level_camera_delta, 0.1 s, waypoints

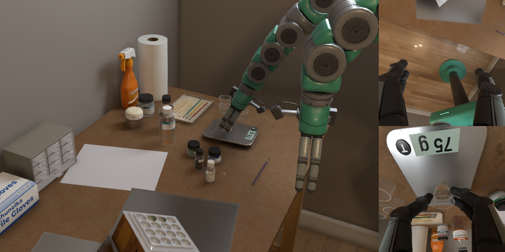R 149 809 1422, -35 92 15, -41 -1 -91, 32, tips 0 -25 145, 12 24 147, -12 25 147. L 252 564 827, 0 100 0, 19 0 98, 126, tips 0 75 145, 12 -74 147, -12 -74 147. Camera 1604, 1 50 87, 100 -2 0

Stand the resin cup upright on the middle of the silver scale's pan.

R500500500501499500485t500503500i500498499m500496499
